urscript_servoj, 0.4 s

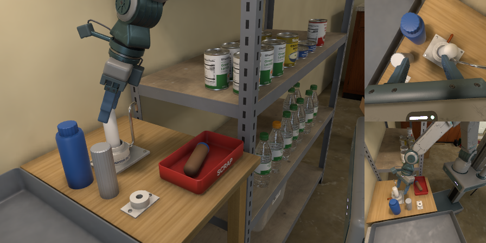R joints -18 33 -12 102 32 26 -43, 647 126 169, 36 19 -91, 45 -89 0, 64. Torso joints 578. Base. Camera 207 571 418, 45 -78 -43, -88 -48 -6
servoj([-0.3198, 0.5710, -0.2035, 1.7775, 0.5500, 0.4540, -0.7570])
rq_move(106)
set_torso([0.578])
set_base([0.000, 0.000, 0.0000])

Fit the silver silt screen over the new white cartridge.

servoj([-0.5396, 0.5483, -0.2837, 1.9213, 0.5578, 0.2898, -0.5196])
set_base([0.000, 0.000, -0.0002])
